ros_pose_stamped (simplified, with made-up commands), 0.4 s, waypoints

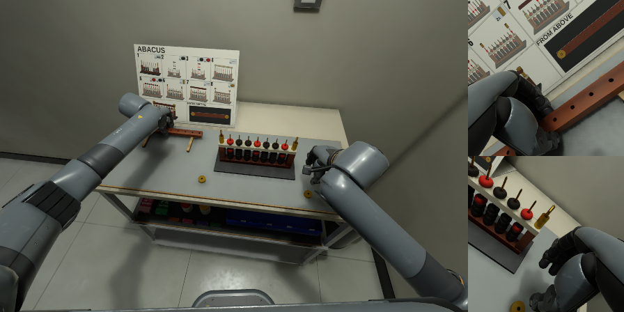R 456 -245 122, 1 1 -100, 99 -15 1, 37, tips 17 20 124, 26 74 125, 6 74 125, -13 40 66. L 733 251 40, 0 0 -100, -99 16 0, 20, tips 17 -28 123, 25 -64 125, 6 -65 124, -13 -40 62. Camera 125 -2 634, 62 -2 -79, -3 -100 0
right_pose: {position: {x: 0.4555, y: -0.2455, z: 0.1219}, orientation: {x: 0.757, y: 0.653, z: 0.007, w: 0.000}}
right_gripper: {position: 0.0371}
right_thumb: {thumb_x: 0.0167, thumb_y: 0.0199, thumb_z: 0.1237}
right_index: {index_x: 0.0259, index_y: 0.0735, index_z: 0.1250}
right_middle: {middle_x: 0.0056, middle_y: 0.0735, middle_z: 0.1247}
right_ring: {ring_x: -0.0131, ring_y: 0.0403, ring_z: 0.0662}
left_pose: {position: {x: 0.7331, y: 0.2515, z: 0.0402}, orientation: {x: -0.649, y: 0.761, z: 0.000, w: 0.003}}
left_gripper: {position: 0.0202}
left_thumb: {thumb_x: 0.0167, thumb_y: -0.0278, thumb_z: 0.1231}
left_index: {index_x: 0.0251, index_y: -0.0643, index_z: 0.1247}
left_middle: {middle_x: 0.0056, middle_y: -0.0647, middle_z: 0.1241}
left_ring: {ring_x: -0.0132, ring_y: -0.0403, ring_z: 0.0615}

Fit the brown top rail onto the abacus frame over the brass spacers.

right_pose: {position: {x: 0.4367, y: -0.2526, z: 0.0630}, orientation: {x: 0.757, y: 0.653, z: 0.005, w: 0.004}}
right_gripper: {position: 0.0375}
right_thumb: {thumb_x: 0.0169, thumb_y: 0.0192, thumb_z: 0.1236}
right_index: {index_x: 0.0257, index_y: 0.0736, index_z: 0.1250}
right_middle: {middle_x: 0.0056, middle_y: 0.0736, middle_z: 0.1246}
right_ring: {ring_x: -0.0133, ring_y: 0.0406, ring_z: 0.0660}
left_pose: {position: {x: 0.7211, y: 0.2268, z: 0.0860}, orientation: {x: -0.649, y: 0.761, z: 0.000, w: 0.004}}
left_gripper: {position: 0.0056}
left_thumb: {thumb_x: 0.0199, thumb_y: -0.0531, thumb_z: 0.1144}
left_index: {index_x: 0.0242, index_y: -0.0503, index_z: 0.1202}
left_middle: {middle_x: 0.0056, middle_y: -0.0544, middle_z: 0.1199}
left_ring: {ring_x: -0.0132, ring_y: -0.0413, ring_z: 0.0577}
